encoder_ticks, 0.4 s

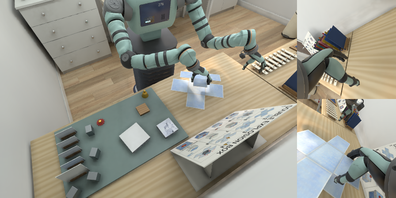R joints 68 16 -47 80 75 -82 31, 530 93 112, -1 1 -100, 55 83 0, 62, tips 13 2 104, 18 78 105, 3 76 105. L joints 37 19 16 96 28 -123 78, 552 416 101, 1 1 -100, -62 -78 -1, 70, tips 13 2 105, 18 -81 106, 4 -81 105. Torso joints 240. Base. Camera 992 -318 740, -58 15 -80, 33 94 -7
2818,2225,1512,2964,2899,1120,2400,62,13,2,104,18,78,105,3,76,105,2470,2260,2227,3140,2371,646,2941,70,13,2,105,18,-81,106,4,-81,105,240,0,0,2048

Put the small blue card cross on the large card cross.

2802,2222,1506,2956,2880,1141,2383,47,14,7,105,18,73,106,3,76,105,2470,2261,2227,3140,2371,647,2940,70,13,2,105,18,-81,106,4,-80,105,240,0,0,2048
